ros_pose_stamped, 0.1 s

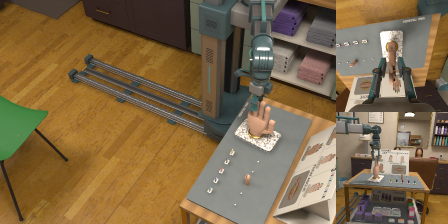R 305 -563 978, 0 0 -100, 8 100 0, 29. Base. Camera 652 -1618 2165, -40 53 -75, 84 53 -7
pose: {position: {x: 0.3054, y: -0.5630, z: 0.9782}, orientation: {x: -0.041, y: -0.999, z: -0.002, w: 0.001}}
gripper: {position: 0.0292}
base: {forward: 0.0000, left: 0.0000, turn_left: 0.000}

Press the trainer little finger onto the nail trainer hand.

pose: {position: {x: 0.3023, y: -0.5628, z: 0.9807}, orientation: {x: -0.041, y: -0.999, z: -0.001, w: 0.001}}
base: {forward: -0.0002, left: 0.0000, turn_left: 0.000}
